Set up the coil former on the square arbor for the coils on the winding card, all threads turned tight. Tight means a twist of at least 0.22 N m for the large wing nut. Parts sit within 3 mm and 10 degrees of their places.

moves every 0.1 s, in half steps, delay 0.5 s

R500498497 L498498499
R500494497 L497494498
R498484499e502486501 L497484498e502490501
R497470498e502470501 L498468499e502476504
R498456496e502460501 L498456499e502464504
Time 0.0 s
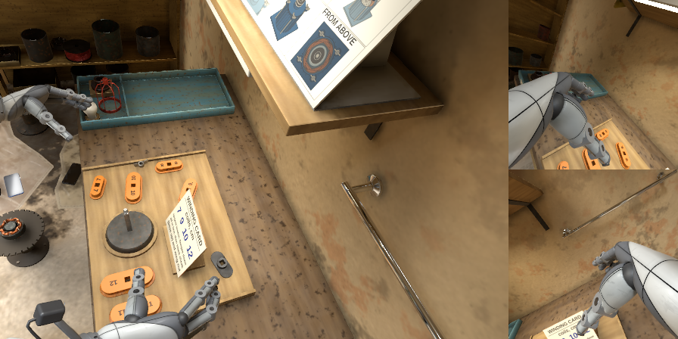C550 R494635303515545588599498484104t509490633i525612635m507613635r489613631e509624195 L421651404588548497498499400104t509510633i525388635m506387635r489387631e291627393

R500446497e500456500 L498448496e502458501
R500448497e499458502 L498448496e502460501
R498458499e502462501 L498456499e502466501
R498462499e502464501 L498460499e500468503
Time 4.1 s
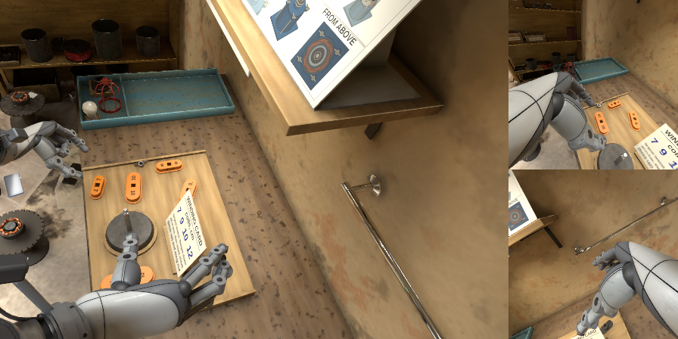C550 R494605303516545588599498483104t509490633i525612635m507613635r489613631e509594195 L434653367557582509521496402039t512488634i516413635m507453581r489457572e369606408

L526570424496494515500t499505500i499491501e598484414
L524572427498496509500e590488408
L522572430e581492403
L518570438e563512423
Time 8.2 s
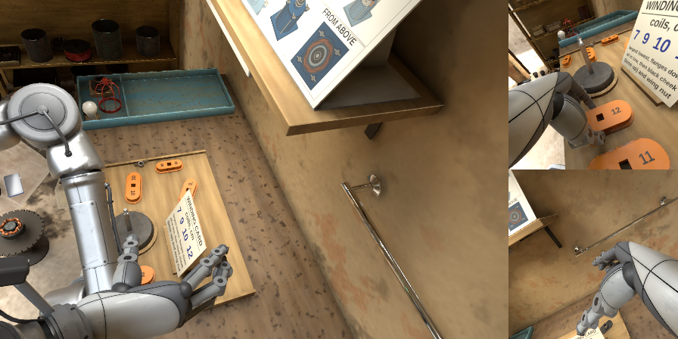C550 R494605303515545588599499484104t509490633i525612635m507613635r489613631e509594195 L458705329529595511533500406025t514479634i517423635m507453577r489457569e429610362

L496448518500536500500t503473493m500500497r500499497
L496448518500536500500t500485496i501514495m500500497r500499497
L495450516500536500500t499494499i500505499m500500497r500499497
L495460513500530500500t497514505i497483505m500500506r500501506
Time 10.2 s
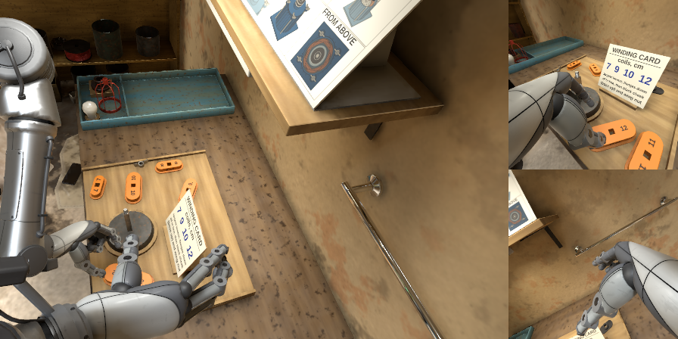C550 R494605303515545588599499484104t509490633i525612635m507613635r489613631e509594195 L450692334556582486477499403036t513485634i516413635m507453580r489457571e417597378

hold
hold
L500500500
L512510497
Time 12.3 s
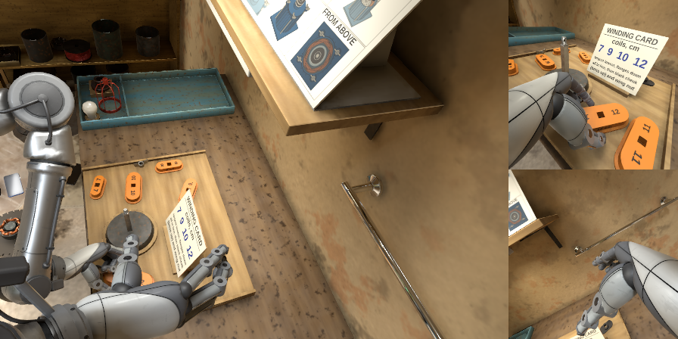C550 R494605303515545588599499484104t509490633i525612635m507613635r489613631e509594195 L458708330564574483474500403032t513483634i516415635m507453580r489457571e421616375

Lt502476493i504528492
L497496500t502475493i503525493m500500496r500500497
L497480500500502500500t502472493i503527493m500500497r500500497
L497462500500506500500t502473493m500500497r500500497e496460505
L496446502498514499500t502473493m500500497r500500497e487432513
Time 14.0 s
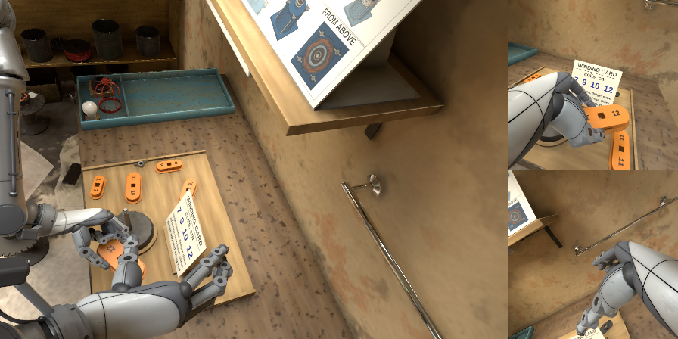C550 R494605303515545588599499484104t509490633i525612635m507613635r489613631e509594195 L457675333550575457435500424024t514477634i517421636m507452568r489454561e394572388

L492496578500532500500t502472492e454496507
L495500562500524500500t502473492
L494504543498516499500t502473493
L496510522500510500500t502473493
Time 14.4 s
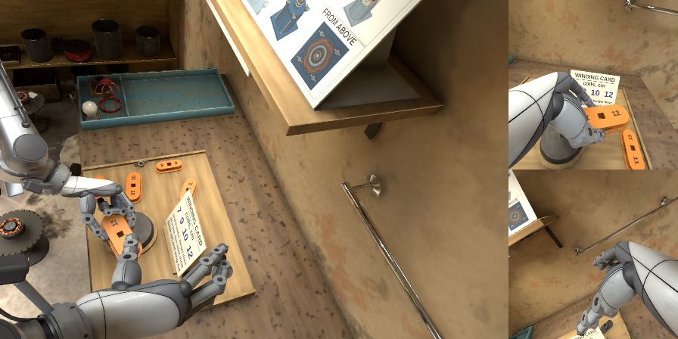C550 R494605304515545588599498484104t509490633i525612635m507613635r489613631e509594195 L456672348537574444417499444025t514477634i516422635m507451568r489454560e365576402

L498512509500504500500t502473493
Lt502473492
Lt502473492
Lt502473492
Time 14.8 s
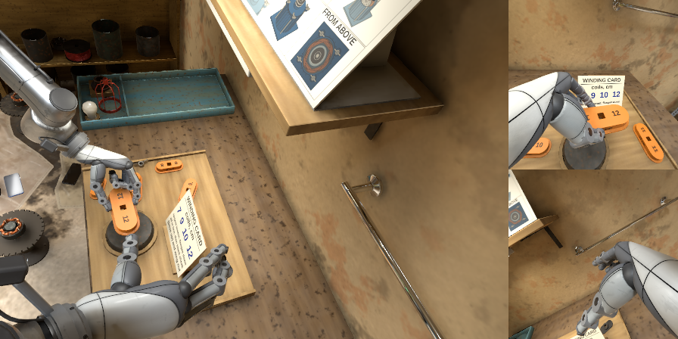C550 R494605303515545588599498484104t509490633i525612635m507613635r489613631e509594195 L454672363524574437407500464025t514477634i516421635m507451568r489454560e358576403

Lt502473493
Lt502473493
Lt502473493
L498500499t502473493
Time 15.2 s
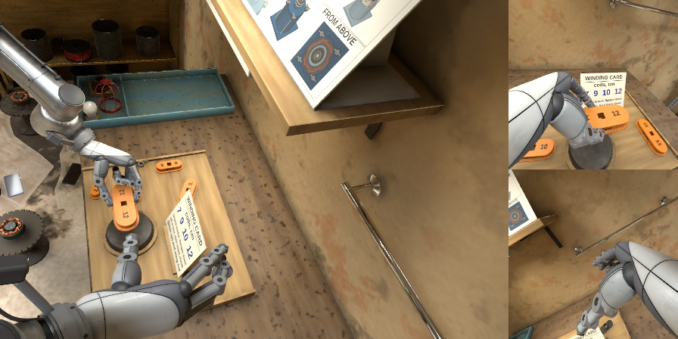C550 R494605303515545588599498484104t509490633i525612635m507613635r489613631e509594195 L454674365523574437406500465025t514477634i516421635m507451568r489454560e358578403

Lt501473493
L498498499t501473493
Lt501473493
Lt501473492
Lt501472492
L498502499497500500500t501473493
L497508500493502499500t501473493
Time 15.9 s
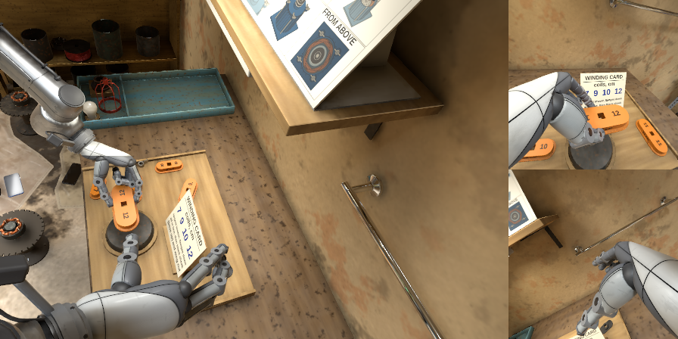C550 R494605303515545588599498484104t509490633i525612635m507613635r489613631e509594195 L454674364523574437406500465025t514478634i516422635m507451568r489454560e359578404

L498512503494502498500t501473493
L498516503497500498500t501473493
L497520500t501473493
L498522499t501473493
L498524499t501473493
L498524499t501473493
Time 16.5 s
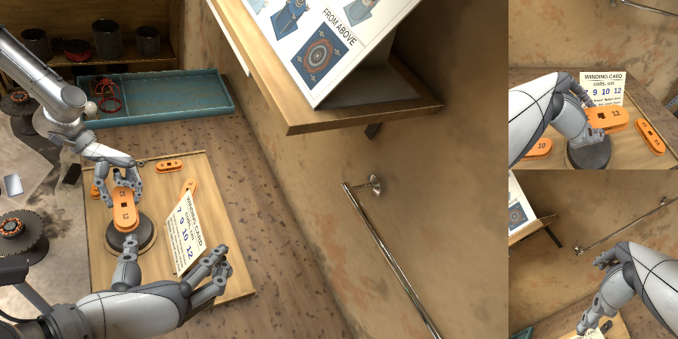C550 R494605303515545588599498484104t509490633i525612635m507613635r489613631e509594195 L454677365523572434406499466025t514477634i516422635m507451568r489454560e358581405

L497530498t501473493
L497540498t501473493
L498546499t501473493e517544508
L498550499t501473493
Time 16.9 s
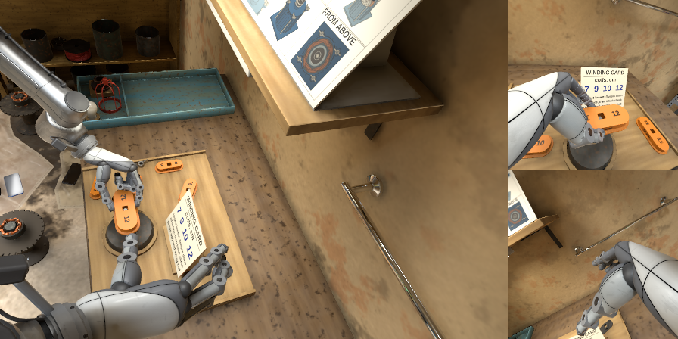C550 R494605303515545588599498484104t509490633i525612635m507613635r489613631e509594195 L454681365523572434406499466025t514478634i516422635m507451568r489454560e358586407

L498550499t500473493
L498550499t500473493
L498540499t500473493
L497524498t500473493
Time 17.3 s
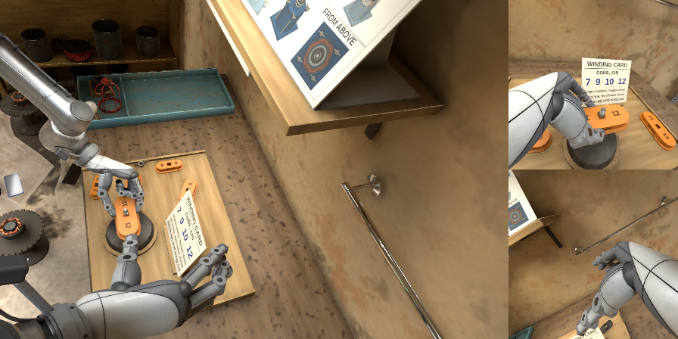C550 R494605303515545588599498484104t509490633i525612635m507613635r489613631e509594195 L454690365523572434406499466025t514477634i516421635m507451568r489454560e360594408

L498510499t500473493e511508499
Lt500473493
Lt500473493
Lt500472492
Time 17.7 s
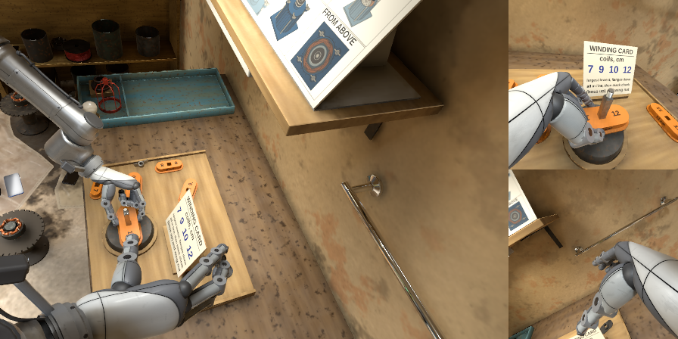C550 R494605303515545588599498484104t509490633i525612635m507613635r489613631e509594195 L454701365523571434406499466025t514478634i516422635m507451568r489454560e361605410

Lt500472492
Lt500486497i502514497
L498498499t500501500i500501500
L496490505i500499500
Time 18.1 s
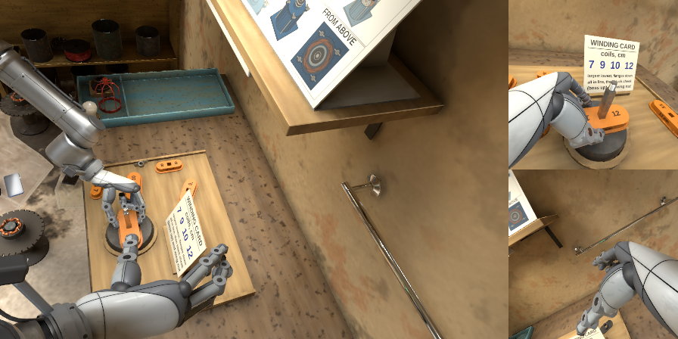C550 R494605303515545588599498484104t509490633i525612635m507613635r489613631e509594195 L454702365523571434406499466025t514478634i516422635m507451568r489454560e362606410

L493476515
L490464533500502500500t500499500i500499500
L488456551502504501500t500501500
L488458567502508501500t499504500i500495500m500501505r500502504
L488466580503510500500t499505500i500495500m500502508r500503507
L488478587503510500500m500502508r500503507e523466487
L487488591502510501500m500500506r500501506e525486491
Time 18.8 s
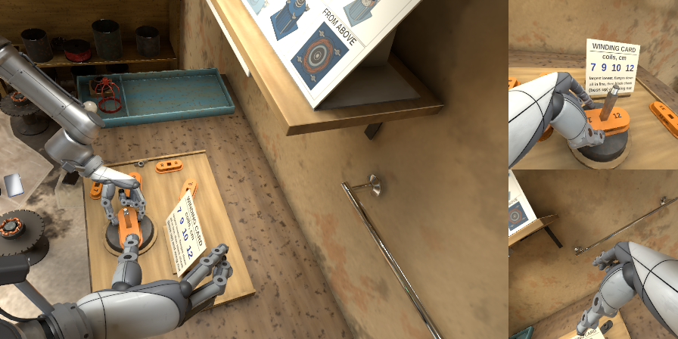C550 R494605303515545588599498484104t509490633i525612635m507613635r489613631e509594195 L453698369523571434406499466027t514479634i516420635m507451568r489454560e361600409

L487498591502510501500m500500505r500500504
L486510589504510501500
L488520580504510501500
L489526565503508500500r500500501
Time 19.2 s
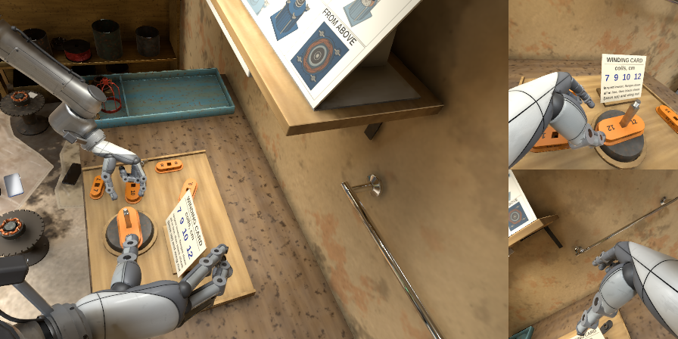C550 R494605303515545588599498484104t509490633i525612635m507613635r489613631e509594195 L450691385519572434404500472033t513484634i516415635m507453575r490457567e363589406

L493526545
L494522523500502500500
L497514508
hold
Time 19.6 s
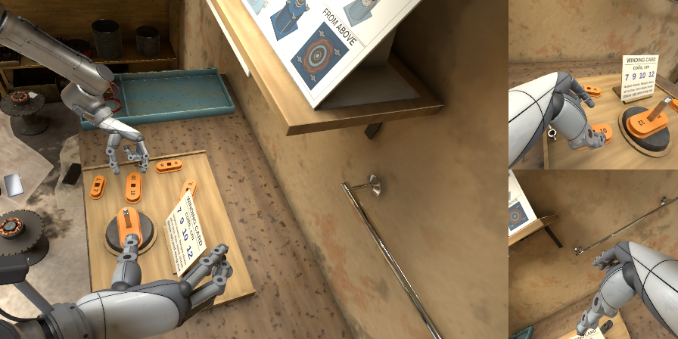C550 R494605303515545588599498484104t509490633i525612635m507613635r489613631e509594195 L447693406513574434402500481034t513485634i516415635m507453580r489457571e367593407

L498498499503500500500
hold
L498498499
L500506490t500497500i500502500
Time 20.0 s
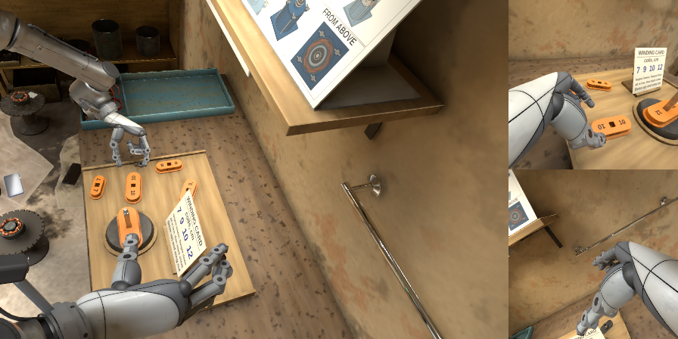C550 R494605303515545588599498484104t509490633i525612635m507613635r489613631e509594195 L446698411512574433402499482034t513485634i516415635m507453580r489457571e369599407

L503516477i501504500
L504524465t500489499i501512499m500500498r500500498
L505528461t500499500i500501500m500500501r499500500
L504528465i500497500r500500501
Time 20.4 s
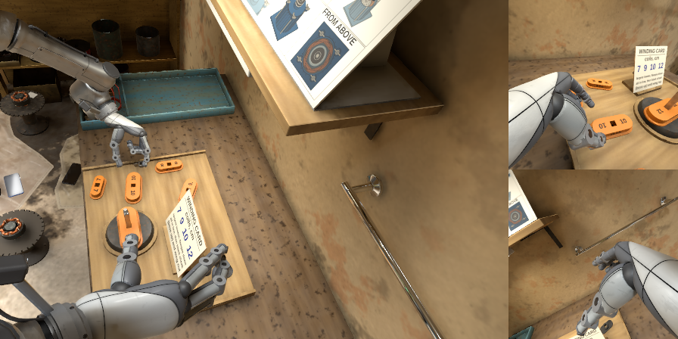C550 R494605303515545588599498484104t509490633i525612635m507613635r489613631e509594195 L447698411512574434402500482034t513485634i516415635m507453580r489457571e369599407

L504526475r500500501
L501520486
L501514493
L498508496
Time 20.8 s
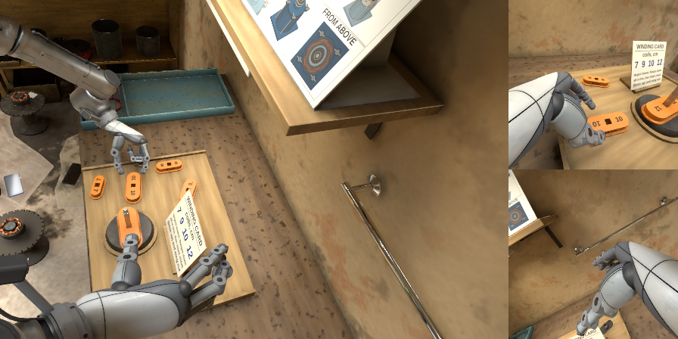C550 R494605303515545588599498484104t509490633i525612635m507613635r489613631e509594195 L448704404511574434402500482025t514479634i517421635m507453580r489457571e370601407

hold
hold
hold
Lt501495500i500503500
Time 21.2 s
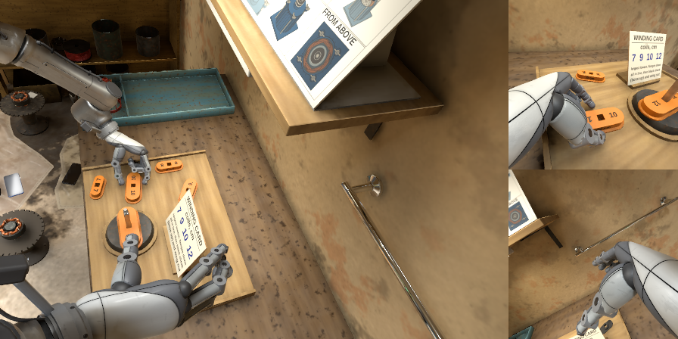C550 R494605303515545588599498484104t509490633i525612635m507613635r489613631e509594195 L448708402512574434402500482030t513482634i517417635m507453581r489457571e371605407

Lt501492500i499507500
Lt502489500i500510500
Lt502489500i500511500
Lt500497499i501504499m500500499
Lt501488496i502514496m500500497r500500497
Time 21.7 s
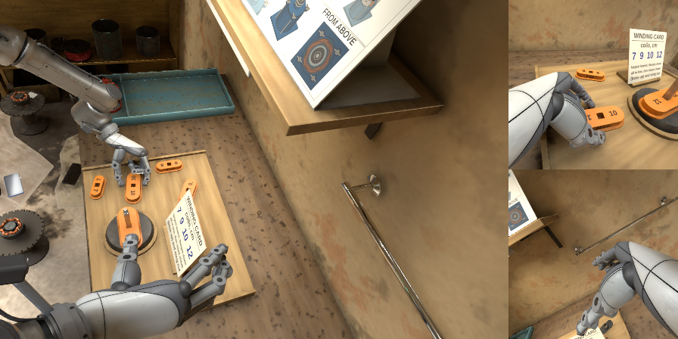C550 R494605303515545588599498484104t509490633i525612635m507613635r489613631e509594195 L448708402512574434402500482029t513481634i517418635m507453581r489457571e371605407

Lt502478493i504523493m500500496
Lt502474492i503525492r500500497
L500488497t502473492i503526492m500500497r500500497
L499470494500498500500t503473492m500500497r500500497
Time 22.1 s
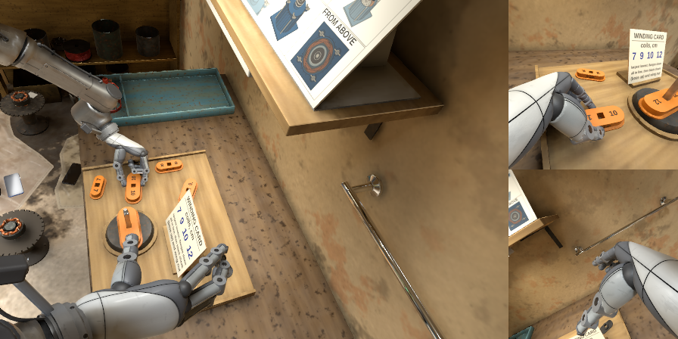C550 R494605303515545588599498484104t509490633i525612635m507613635r489613631e509594195 L448708402512574434402500482020t514474634i516424636m507453580r489457571e371605407

L500448487500496500500t502473492m500500497r500500497
L500430477500496500500t502473492m500500497r500499497
L502416471500494500500t502473492m500500497r500499497
L503408464500494500500t502473492m500500497r500499497
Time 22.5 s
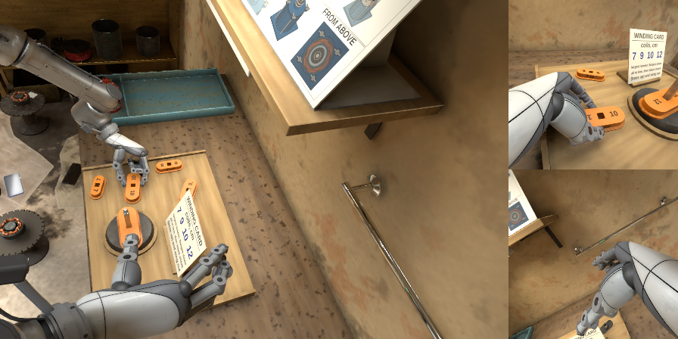C550 R494605303515545588599498484104t509490633i525612635m507613635r489613631e509594195 L448708402512574434402500482018t515473634i516425635m507453576r489457568e371604407

L504408460500492500500t502474492m500500497
L504412452500492500500t502474492m500499497r500499498
L506428444498492499500t503474492
L509446431498492499500t503474492r500498499
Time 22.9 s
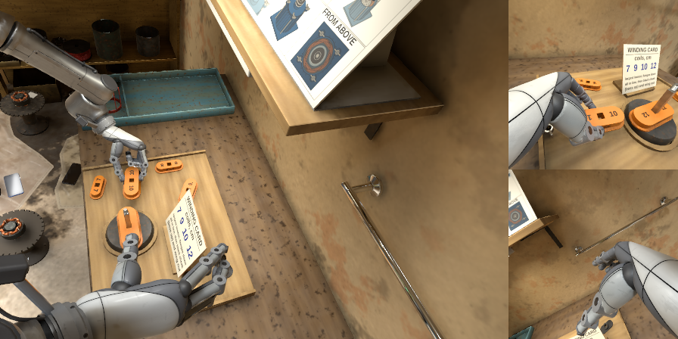C550 R494605303515545588599498484104t509490633i525612635m507613635r489613631e509594195 L449692397515575435403500478018t515473634i517425635m507453572r489456563e367592406

L510466419500494500500t503474492m500499499
L511482412499494502500t503474492
L507496419497494500500t503474492
L507504437498496499500t503474492
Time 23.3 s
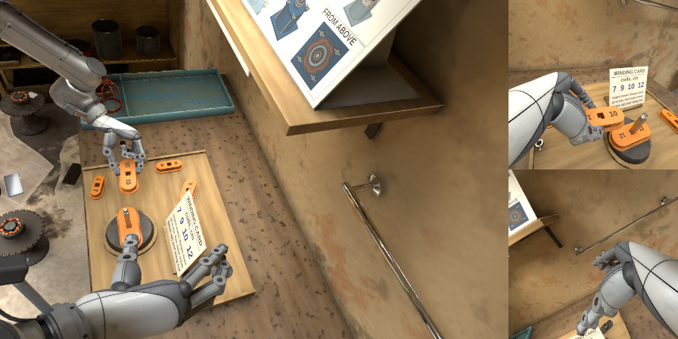C550 R494605303515545588599498484104t509490633i525612635m507613635r489613631e509594195 L451675386520574436404500471018t515473634i517425635m507452568r489455561e361576402

L502508461500498500500t503474492
L499512482500498500500t503474492
L501510493t503474492
Lt503474492
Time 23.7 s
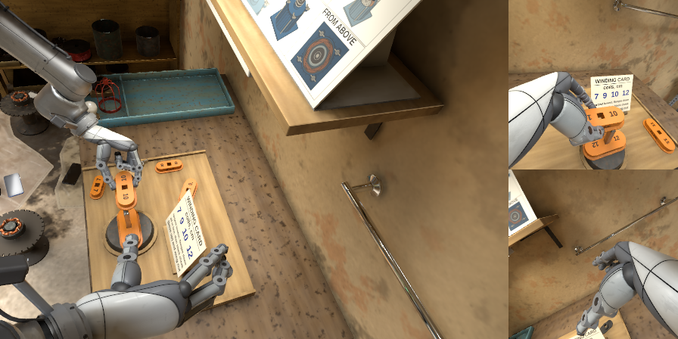C550 R494605303515545588599499484104t509490633i525612635m507613635r489613631e509594195 L453672370522574437406500467019t515473634i517425635m507451568r489453560e360572401

Lt503474492
Lt503474492
Lt503474492
L496502499498498499500t503474492
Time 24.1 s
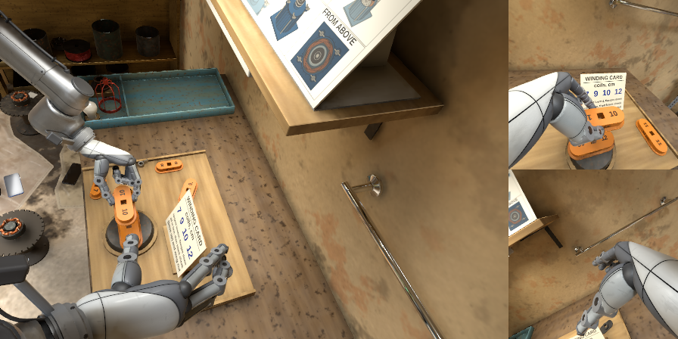C550 R494605303515545588599498484104t509490633i525612635m507613635r489613631e509594195 L454674365523574437406500465019t515473634i517425635m507451568r489453560e361576403

L496508499496496499500t503474492
L497512500496496499500t503474492
L497516500t503474492
L497520500t503474492
L498522499t503474492
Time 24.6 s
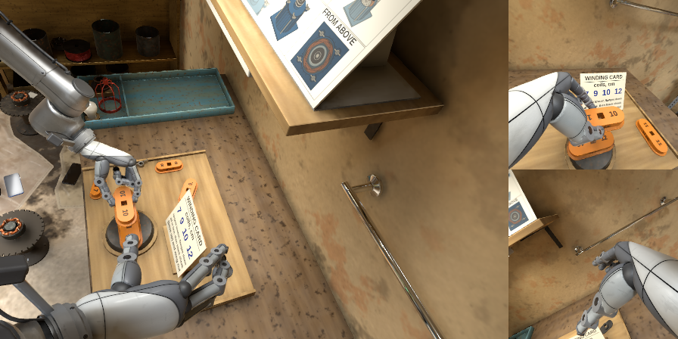C550 R494605303515545588599498484104t509490633i525612635m507613635r489613631e509594195 L454675365524574437406500465019t515473634i517425635m507451568r489453560e360577403

L498524499t503474492
L498524499t503474492
L498532499t503474492
L497544498t503474492
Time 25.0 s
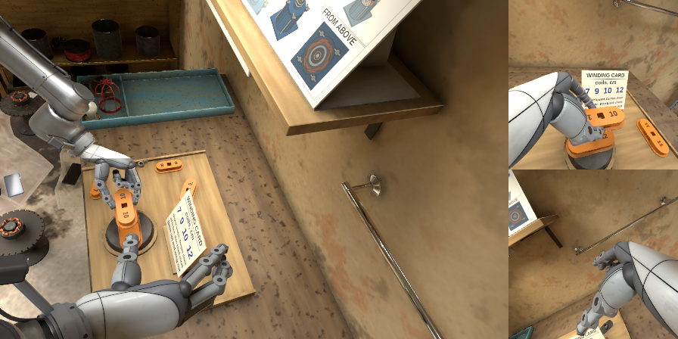C550 R494605303515545588599498484104t509490633i525612635m507613635r489613631e509594195 L454678365525573436407499463019t515473634i517425635m507451568r489453560e359582405

L497552498t503474492
L497554500t503474492
L497544500t503474492
L498526499t503474492
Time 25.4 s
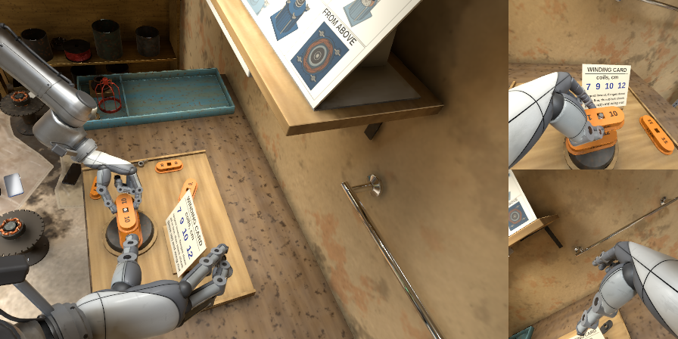C550 R494605303515545588599498484104t509490633i525612635m507613635r489613631e509594195 L454685365525573436407499464019t515473634i517425635m507451568r489453560e360589407

L498512499t503474492
Lt503474492
Lt503474492
Lt503474492
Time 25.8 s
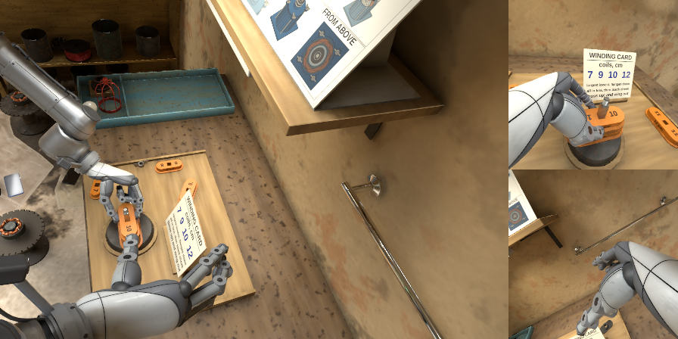C550 R494605303515545588599498484104t509490633i525612635m507613635r489613631e509594195 L454696365524573436407499464019t515473634i517425635m507451568r489453560e360600409

Lt503474492
Lt501487497i501513497
Lt500501500i500501500
L498488503i500499500
L497474513
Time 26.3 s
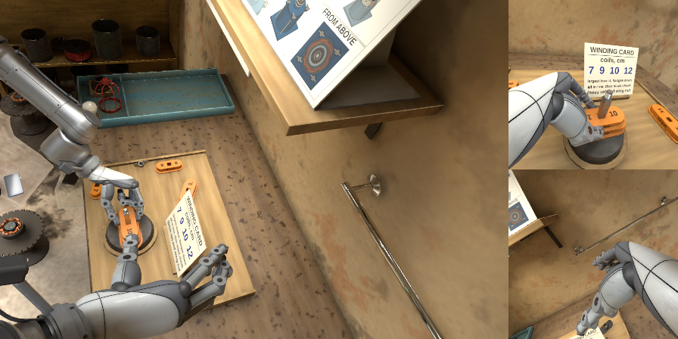C550 R494605303515545588599498484104t509490633i525612635m507613635r489613631e509594195 L454697365525573436407499463019t515473634i516425635m507451568r489453560e360602410

L505466527498502499500t500500499i500499500
L516466541497504498500
L532476553496508499500t499505500i500495500m500501505r500502504e560456478
L547486567494512498500m500501506r500501506
L558494576494512498500m500500506r500501506
L561498578494512498500m500500507r500501506
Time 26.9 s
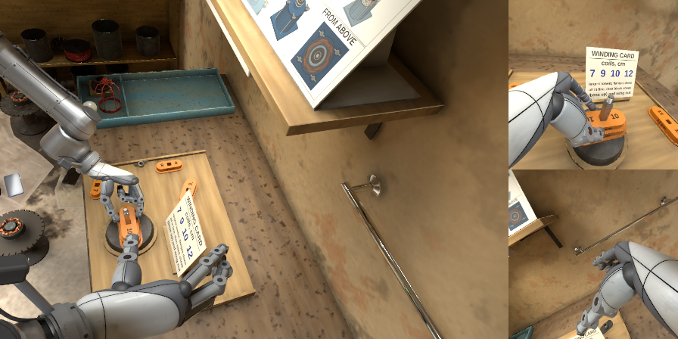C550 R494605303515545588599498484104t509490633i525612635m507613635r489613631e509594195 L454693368525572435407500464021t514475634i516424635m507451568r489453560e360597409

L559500577494512498500
L559502577494510498500m499501505r500502504
L559506577495508496500r500501502
L559514574495506496500
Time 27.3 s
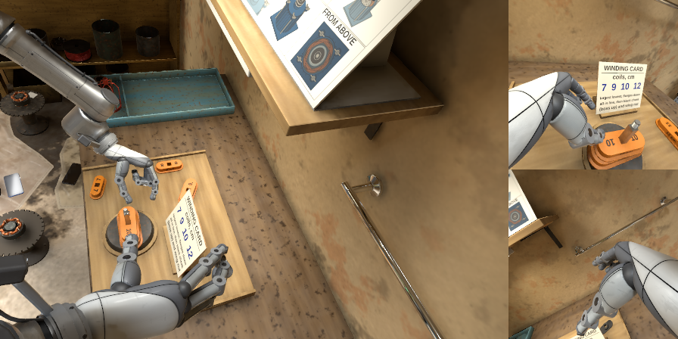C550 R494605303515545588599498484104t509490633i525612635m507613635r489613631e509594195 L464690382521569430404500471027t514479634i516419635m507452573r489455566e374591404

L551522568
L541528555498500499500e573616453
L527528537
L516524518
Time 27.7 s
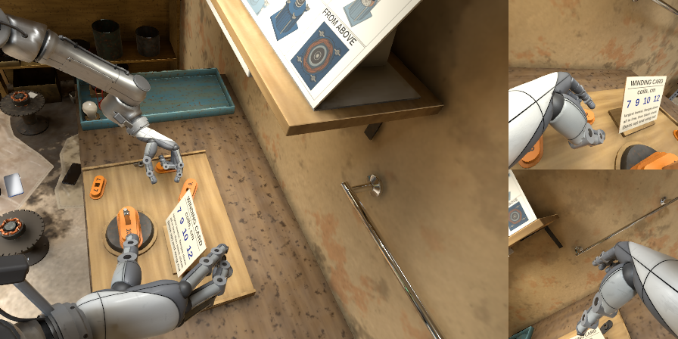C550 R494605303515545588599498484104t509490633i525612635m507613635r489613631e509594195 L478691401515565425402500481028t514480634i516419635m506453580r489457571e389602400

L504516508501498498500
hold
hold
hold
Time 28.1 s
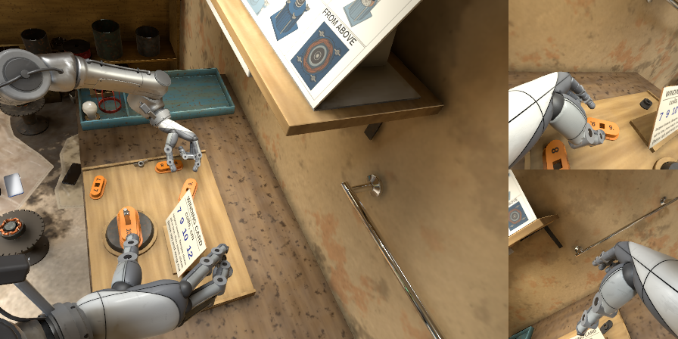C550 R494605303515545588599499484104t509490633i525612635m507613635r489613631e509594195 L486695411513564424402499482028t514480634i516419635m506453580r489457571e403624392

hold
hold
L498508480i500501500
L500520464
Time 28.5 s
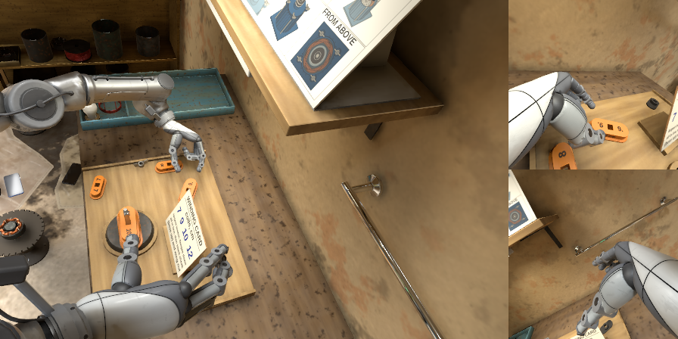C550 R494605303515545588599498484104t509490633i525612635m507613635r489613631e509594195 L487698412514564425402500482028t514480634i516419635m506453580r489457571e405631388

L501526457
L502528458
L501528470
L500524480
L499516489
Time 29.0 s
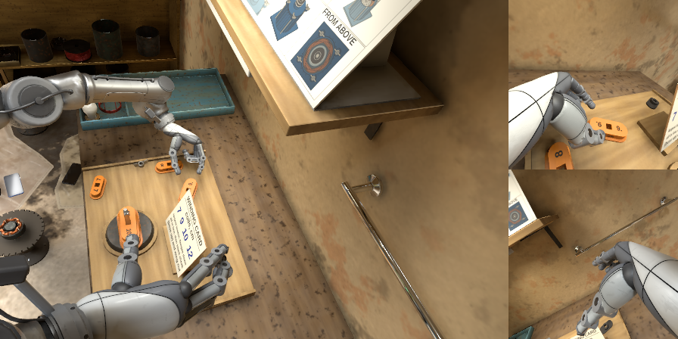C550 R494605303515545588599498484104t509490633i525612635m507613635r489613631e509594195 L488701408514564424402500482027t514480634i516419635m506453580r489457571e404629390

L498508493
L497502498
hold
L497498498
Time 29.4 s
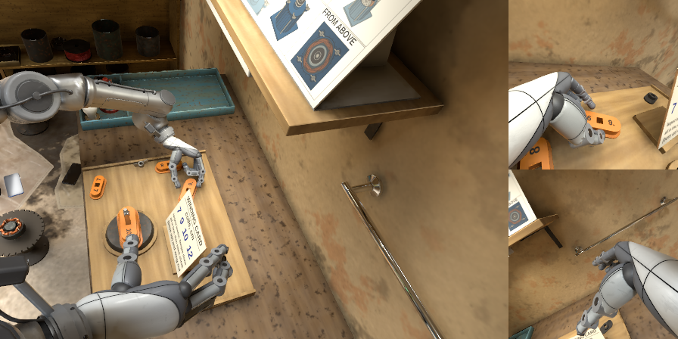C550 R494605303515545588599498484104t509490633i525612635m507613635r489613631e509594195 L489707402514564424402500482027t514480634i517419635m506453580r489457571e404629390

hold
hold
hold
L495496496
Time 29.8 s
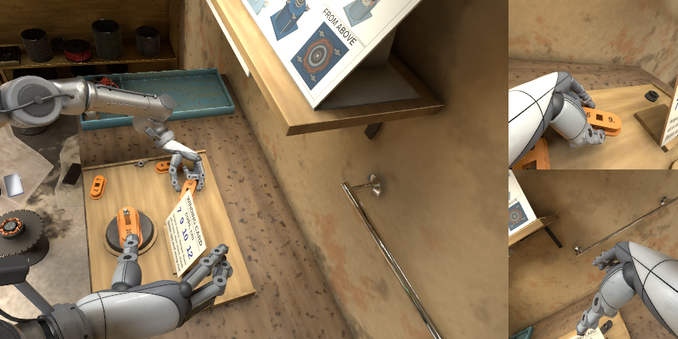C550 R494605303515545588599498484104t509490633i525612635m507613635r489613631e509594195 L489708402514564425402500482027t514480634i517419635m506453580r489457571e404630389

hold
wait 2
Lt501497500i500503500
Lt501494500i500507500
Lt502491500i500510500
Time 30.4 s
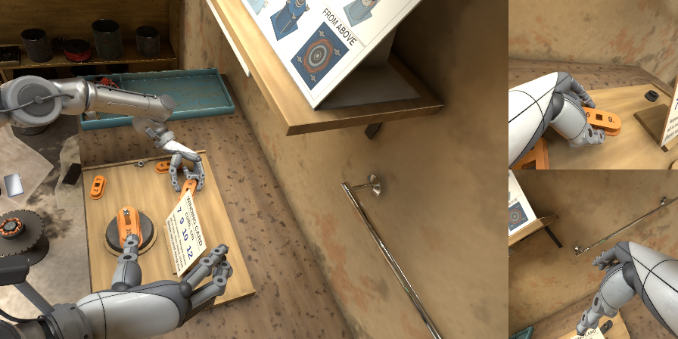C550 R494605303515545588599498484104t509490633i525612635m507613635r489613631e509594195 L489708402514564425402500482027t514480634i517419635m506453580r489457571e404630390

Lt502490501i500511500
Lt500499500i500503499
Lt500494498i501509497m500500499r500500499
Lt501485495i502517495m501500497r500500497
Lt502477493i503521493
L495488503t502478494m500500496r500500497
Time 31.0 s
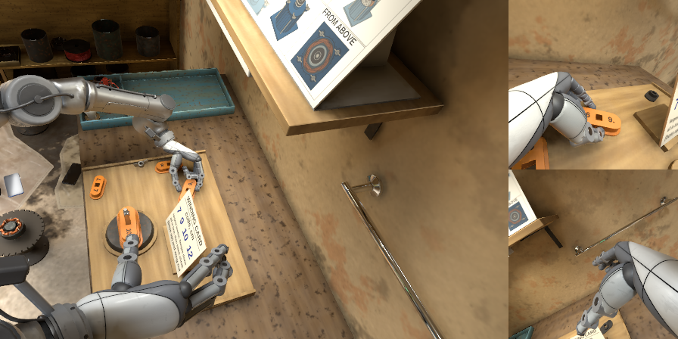C550 R494605303515545588599498484104t509490633i525612635m507613635r489613631e509594195 L489708402514564425402500482019t515474634i517425636m506453580r489457571e404630390

L494472511t502477494i503521494m500500497r500500497
L488458519t502477494m500500497r500500497
L480448522500496500500t502477494m500500497r500500497
L471444511500492500500t502477493m500500497r500499497
